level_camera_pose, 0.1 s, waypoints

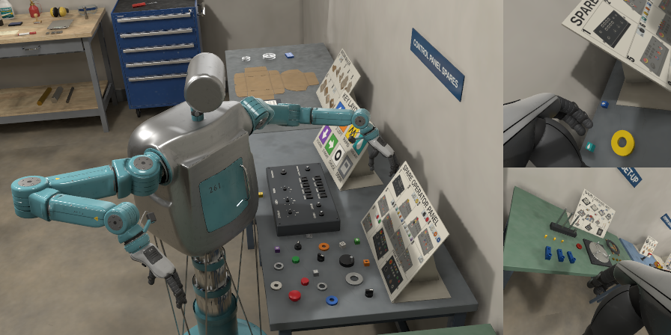R -277 985 1013, 0 100 0, 76 0 -65, 96, tips 15 -12 123, 21 106 124, 4 106 125. L 441 1160 1802, -2 100 0, -86 -2 51, 61, tips 15 -9 124, 24 -85 125, 7 -85 125. Base. Camera 1304, -3 53 85, 100 6 0
R431746503500600500576500435096t500500500i500500500m500500500 L610790701498600500414498551061t500500500i500500500m500500500 B500500500

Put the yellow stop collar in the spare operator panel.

L617810691499600500404499526061
